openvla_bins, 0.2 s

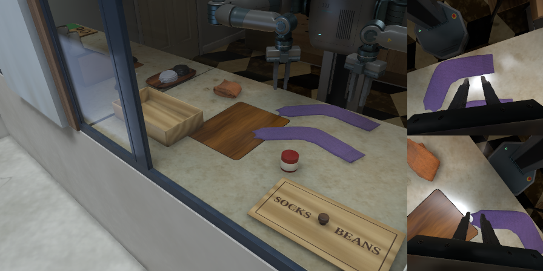R 322 -208 1385, 5 82 57, 100 -1 -8, 30. L 580 -134 1249, 5 82 57, 59 43 -68, 36. Base. Camera 726, -6 -83 -56

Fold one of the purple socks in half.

144 149 121 127 120 123 60 151 147 123 128 128 128 72 128 128 128
